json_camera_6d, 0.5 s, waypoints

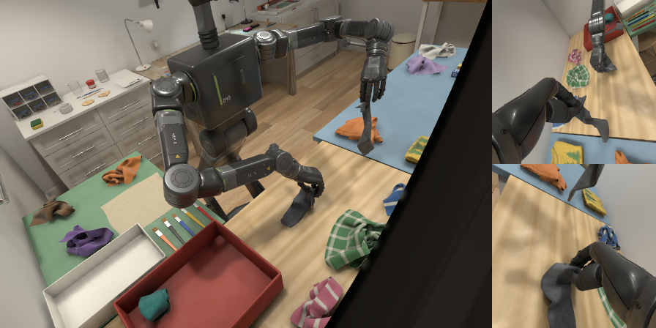R 227 95 1019, 17 75 64, 95 -29 9, 2, tips 16 43 122, 21 59 125, 4 59 124, -12 56 122, -28 57 110. L 415 -226 986, 14 80 58, 39 -58 71, 0, tips 15 -45 124, 25 -47 125, 5 -49 126, -13 -47 122, -28 -49 110. Base. Camera 1619, -17 -75 -64
{"right": {"position": [0.227, 0.095, 1.019], "rotation": [-0.258, -0.591, 0.765, 0.951, -0.293, 0.095], "gripper": 0.002, "thumb": [0.016, 0.043, 0.122], "index": [0.021, 0.059, 0.125], "middle": [0.004, 0.059, 0.124], "ring": [-0.012, 0.056, 0.122], "little": [-0.028, 0.057, 0.110]}, "left": {"position": [0.415, -0.226, 0.986], "rotation": [-0.909, -0.129, 0.396, 0.393, -0.580, 0.713], "gripper": 0.000, "thumb": [0.015, -0.045, 0.124], "index": [0.025, -0.047, 0.125], "middle": [0.005, -0.049, 0.126], "ring": [-0.013, -0.047, 0.122], "little": [-0.028, -0.049, 0.110]}, "base": [0.000, 0.000, 0.000]}

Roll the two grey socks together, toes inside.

{"right": {"position": [0.234, 0.089, 1.019], "rotation": [-0.258, -0.590, 0.765, 0.938, -0.343, 0.053], "gripper": 0.000, "thumb": [0.016, 0.050, 0.120], "index": [0.020, 0.051, 0.123], "middle": [0.004, 0.057, 0.124], "ring": [-0.012, 0.054, 0.122], "little": [-0.028, 0.056, 0.110]}, "left": {"position": [0.415, -0.226, 0.986], "rotation": [-0.909, -0.129, 0.396, 0.393, -0.581, 0.713], "gripper": 0.000, "thumb": [0.017, -0.065, 0.114], "index": [0.020, -0.036, 0.120], "middle": [0.005, -0.042, 0.122], "ring": [-0.013, -0.046, 0.122], "little": [-0.027, -0.050, 0.109]}, "base": [0.000, 0.000, 0.000]}
